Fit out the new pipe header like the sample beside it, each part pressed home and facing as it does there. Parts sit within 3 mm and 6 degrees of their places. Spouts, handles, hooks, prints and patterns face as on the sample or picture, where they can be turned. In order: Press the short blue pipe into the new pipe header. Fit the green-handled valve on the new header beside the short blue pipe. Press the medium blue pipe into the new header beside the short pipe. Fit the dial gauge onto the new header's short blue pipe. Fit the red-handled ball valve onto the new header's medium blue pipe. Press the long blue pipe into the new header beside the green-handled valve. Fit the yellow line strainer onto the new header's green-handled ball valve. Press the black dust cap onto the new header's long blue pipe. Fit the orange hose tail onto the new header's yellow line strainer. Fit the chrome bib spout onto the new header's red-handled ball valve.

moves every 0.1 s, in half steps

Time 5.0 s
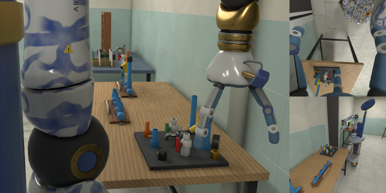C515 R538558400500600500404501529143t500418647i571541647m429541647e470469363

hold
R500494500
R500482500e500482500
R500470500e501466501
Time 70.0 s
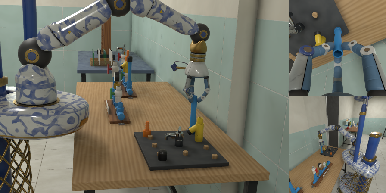C515 R552589581500600500577500563020t500483646i516509646m485509646e477501564

R500496500t500509495i487493493m512493493
R500488500t500521487i472483479m527484480
R497474503t500524484i469482475m530483475
R483458509t500521487i472484479m527485480
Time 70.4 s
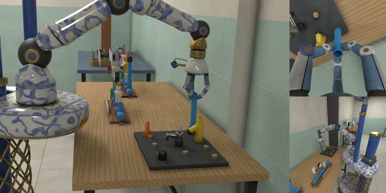C515 R551585581500600500578500563016t500485645i514508645m487508644e476500564

R466450520t500522486i472483478m527485479
R443450536t500523486i471482476m529484478
R423456548t500523485i470482475m529483477
R413460553
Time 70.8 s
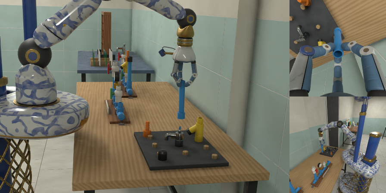C515 R538575590500600500577500563015t500485644i514509645m487508644e466488565

R412464554
R411466556i469481474m530483476
R411468556
R411468556
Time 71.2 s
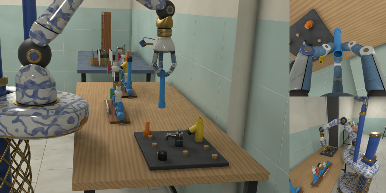C515 R519568602501600500578499563015t500485644i513509645m487508644e452477568

R411468556
R411468556
R411468556
R412470554499500501500
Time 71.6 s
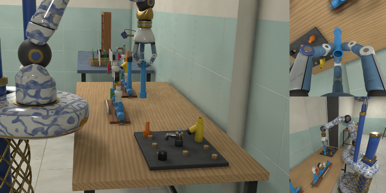C515 R499561614501600500578499563015t500485644i513508645m487508644e439470570

R413472555
R416476553
R423482548
R444492535
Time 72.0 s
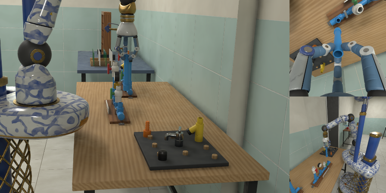C515 R482557625501600500578500563015t500485644i513508645m487508644e429467570

R465498522
R485500510
R494500503
hold
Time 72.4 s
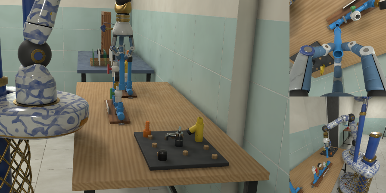C515 R479557628500600500578500563015t500485644i513508645m487508644e428467571

hold
R499514499501500501500
R499530499501500504500
R499546499501500504500
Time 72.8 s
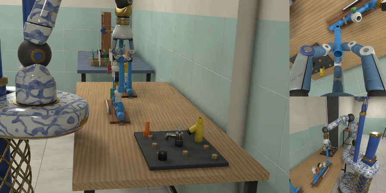C515 R479561628498600501578501563015t500485644i513508645m487508644e429467571

R497558497503500503500
R497554497
R499546499t500524485i469480473m531484475
R500538500
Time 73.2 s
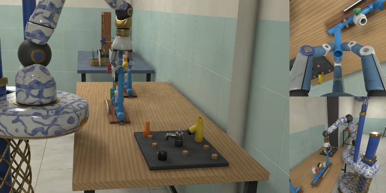C515 R478573627497600502578501563015t500485644i514508645m487508644e433469573

R500532500
R500530500
R500530500
R500526500
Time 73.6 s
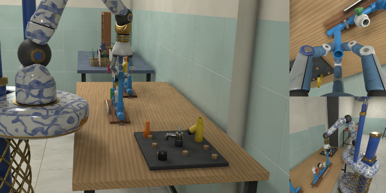C515 R478577627498600502577500563015t500485644i514508644m487508643e436470575

R500534497t500525484i468481474m530482475
R500534497t500527482i466480471m532481472
R500528497t500528481i465480469m533480471
R501520499
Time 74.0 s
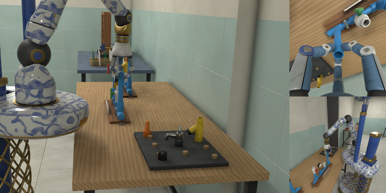C515 R478578627498600502577500563015t500486643i514509643m488508642e436470575

R501510499
R501502499
R501496499
R501494499
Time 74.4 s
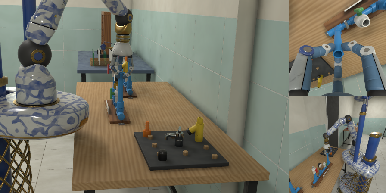C515 R478578627497600502577501563015t500485644i514508644m488508643e435470575

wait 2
R501498499t500515492i480488487m519488488
Rt500500499i499500500m501500500
R501488499t500499500i501500500m499500500
R501476499500502500500t500499500i501501500m499501500
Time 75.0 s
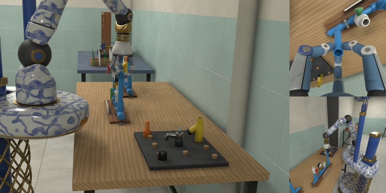C515 R478576627498600502578501563020t500483644i517510645m486509644e435470574

R503458497t500499499m499501499
R508450491500504500500t500498499i501501499m498501499
R535466470500510500500t500490501i508504500m491505501
R564488448500516500500t500488502i510505501m489506502
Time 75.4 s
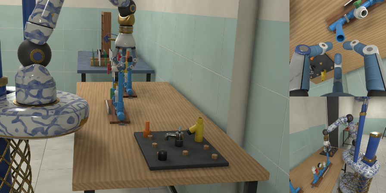C515 R483568623498600502581500558030t500477644i520512645m481511644e432468571

R579506435500518500500i509505502m490505503
R582516432499518499500t500494501
R579522432499520499500t500497501m496502501
R579526432499520499500
